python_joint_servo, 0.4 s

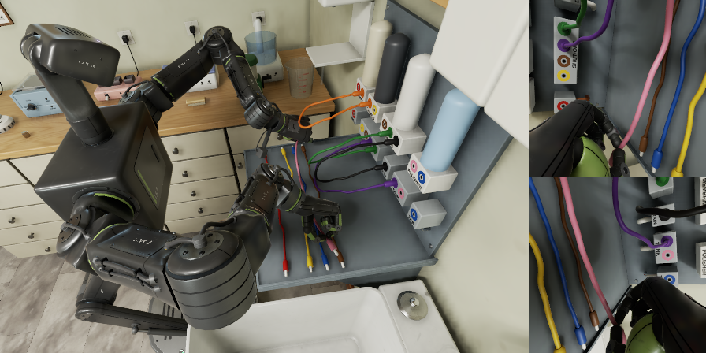R joints 117 34 -124 120 51 -78 61, 505 -195 67, 19 -57 -80, 94 34 -1, 0, tips 18 35 107, 19 51 108, 7 45 63, -10 43 56, -22 42 50. L joints 111 34 -116 116 52 -83 54, 510 188 69, 16 60 -79, -94 34 7, 0, tips 18 -35 107, 19 -50 108, 7 -45 62, -10 -43 56, -22 -42 51. Torso joints 405. Base. Camera 363 -544 676, 2 70 -72, 99 -12 -9
right.servo_j([2.045, 0.598, -2.160, 2.089, 0.887, -1.353, 1.070])
right.gripper.move(0.000)
right.move_thumb(0.018, 0.035, 0.107)
right.move_index(0.019, 0.051, 0.108)
right.move_middle(0.007, 0.045, 0.063)
right.move_ring(-0.010, 0.043, 0.056)
right.move_little(-0.022, 0.042, 0.050)
left.servo_j([1.938, 0.599, -2.018, 2.025, 0.913, -1.444, 0.934])
left.gripper.move(0.000)
left.move_thumb(0.018, -0.035, 0.107)
left.move_index(0.019, -0.050, 0.108)
left.move_middle(0.007, -0.045, 0.062)
left.move_ring(-0.010, -0.043, 0.056)
left.move_little(-0.022, -0.042, 0.051)
torso.move(0.405)
base.move(0.000, 0.000, 0.000)

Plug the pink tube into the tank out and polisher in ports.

right.servo_j([2.131, 0.748, -2.154, 2.250, 0.839, -1.176, 0.851])
right.move_thumb(0.019, 0.049, 0.099)
right.move_index(0.022, 0.037, 0.098)
right.move_middle(0.007, 0.045, 0.062)
right.move_little(-0.022, 0.042, 0.051)
left.servo_j([2.044, 0.691, -1.943, 2.151, 0.974, -1.313, 0.709])
left.move_thumb(0.019, -0.051, 0.098)
left.move_index(0.022, -0.036, 0.098)
left.move_ring(-0.010, -0.043, 0.055)
left.move_little(-0.021, -0.042, 0.051)
